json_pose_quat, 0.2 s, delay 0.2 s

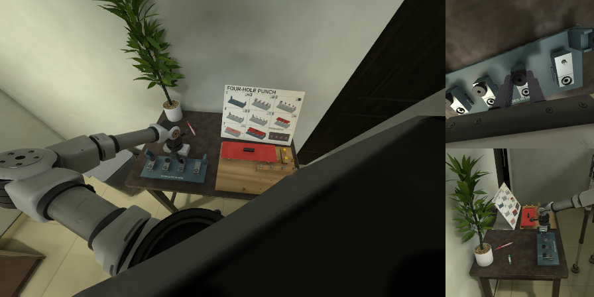R 693 -43 58, 0 0 -100, -65 -76 0, 25. Camera 235 -35 702, 53 -28 -80, -47 -88 0
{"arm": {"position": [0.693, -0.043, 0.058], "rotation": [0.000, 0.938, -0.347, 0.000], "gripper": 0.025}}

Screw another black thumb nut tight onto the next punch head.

{"arm": {"position": [0.693, -0.044, 0.058], "rotation": [0.001, 0.939, -0.343, 0.001], "gripper": 0.040}}
